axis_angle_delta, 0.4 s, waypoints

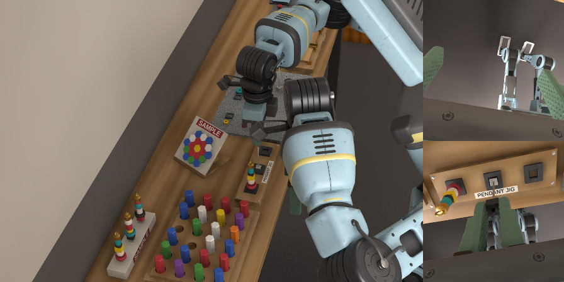R 518 11 942, -1 1 -100, 4 -100 -1, 14. L 355 293 1093, 0 0 -100, 0 -100 0, 110. Base. Camera 187 1230 2040, 26 -71 -66, -95 -30 -5

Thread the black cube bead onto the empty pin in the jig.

right position: 0.0 0.0 -2.1; gripper: 1.0
left position: 0.0 0.0 0.0
base: 0.0 0.0 0.0
